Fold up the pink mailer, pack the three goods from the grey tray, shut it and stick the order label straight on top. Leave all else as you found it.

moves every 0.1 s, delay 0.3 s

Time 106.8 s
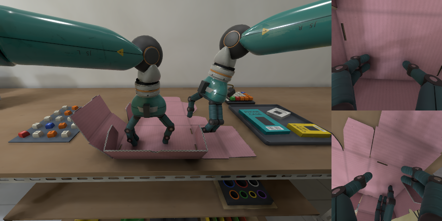C528 R525553336471596501542514410060t500460638i512538639m488538639e591483281 L488562324498600501600502501073t500544645i512454646m488454646e428492283 E500528

R549494474512487496500t500501499i500499499m500499499 L498517499
R548498472511488497500t500506498i500495498m500495498
R541513475507491498500t500500498i500501499m500501499
R532528480503495499500t500502499i500499500m500499500
R518531489t500496499i500503500m500503500
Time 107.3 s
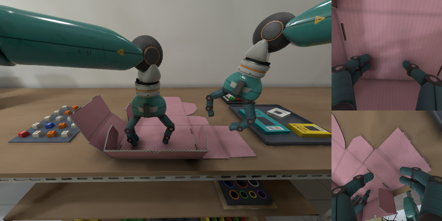C528 R546550331477597510573524437054t500463637i512535637m488535636e608478271 L488562324498600501600502501073t500544645i512454646m488454646e428492283 E500528

R507525497
R500514501500500500500i500502499
hold
hold
R500502502
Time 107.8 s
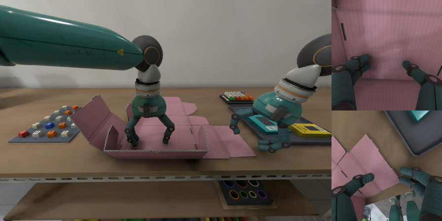C528 R560561322477596515579527445053t500464635i512535636m488535636e620480261 L488562324498600501600502501073t500544645i512454646m488454646e428492283 E500528

hold
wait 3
R500503502
R500505502
R500506501
R500506501
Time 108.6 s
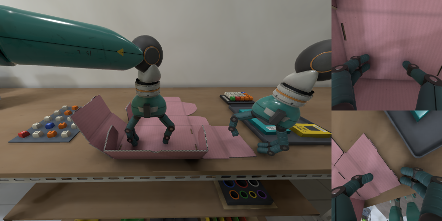C528 R560562322478596516579527445055t500463635i512536635m488535636e620481261 L488562324498600501600502501073t500544645i512454646m488454646e429492283 E500528

R500501502 L498516500
hold
hold
hold
hold
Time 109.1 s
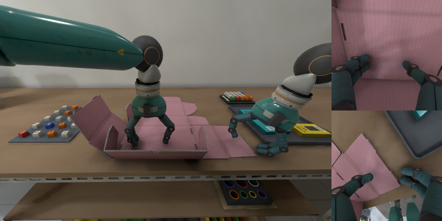C528 R560563322478596516579527445055t500463635i512536635m488535635e620481261 L488562324498600501600502501073t500544645i512454646m488454646e429492283 E500528

hold
R500501501
R498501501
R496501501
R494501502
R494502502
R494502501
R494501501
